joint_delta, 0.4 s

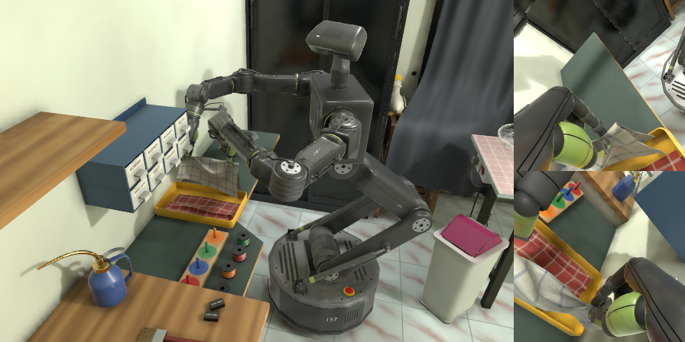R joints 91 10 -81 71 90 -60 -15, 558 88 881, 13 -3 -99, 30 95 1, 0, tips 15 39 124, 17 54 125, 7 44 63, -10 43 56, -22 42 51. L joints 88 54 -77 109 117 -73 -57, 405 137 879, 14 -4 -99, 31 95 0, 0, tips 14 -38 124, 17 -52 125, 6 -44 65, -10 -42 58, -22 -41 53. Torso joints 265. Base. Camera 352 1298 1574, -3 -85 -53, -100 3 0

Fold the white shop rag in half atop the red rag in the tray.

R424447479432471626468500t502514495i502487495m500501499r500500500l500500500 L436542477475453508407500t501494498i500504498m500500500r500500500l500500500 T499 B500500500
